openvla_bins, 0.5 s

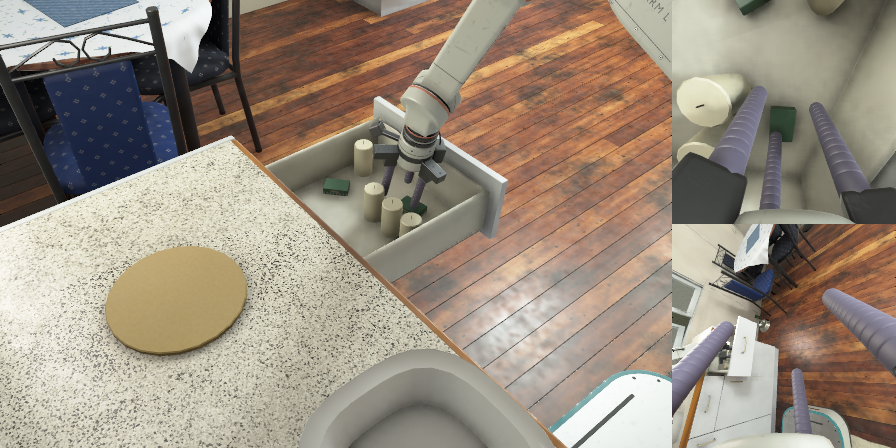R 749 -497 1232, -79 6 61, 44 -64 63, 116. L 135 -67 1223, -11 60 79, 40 -70 59, 60. Camera 826, -2 -73 -68

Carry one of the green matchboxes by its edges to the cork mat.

128 128 128 128 128 128 255 128 138 139 130 130 129 131
